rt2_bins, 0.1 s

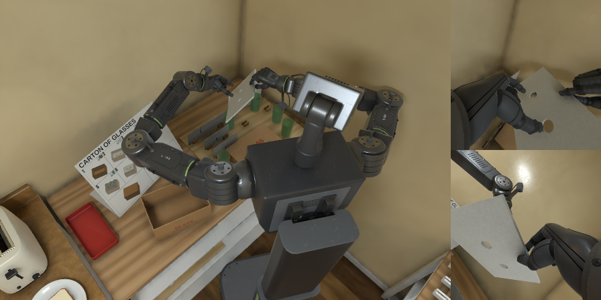R 525 -1 1303, 53 42 -74, 44 60 67, 0, tips 13 31 104, 14 44 105, 5 38 53, -9 36 47, -18 35 43. L 542 79 1276, -35 -79 -50, -93 25 26, 45, tips 13 0 105, 12 -78 105, 5 -37 62, -9 -34 56, -18 -33 50. Base. Camera -378 305 2173, 58 -13 -81, -21 -98 0

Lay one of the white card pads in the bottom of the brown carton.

0 128 128 128 128 128 128 255 128 128 128 128 128 128 128 128 128 128 128 128 128 128 128 128 126 127 127 130 126 114 128 128 128 128 128 128 128 128 128 128 128 128 128 128 128 128 128 128
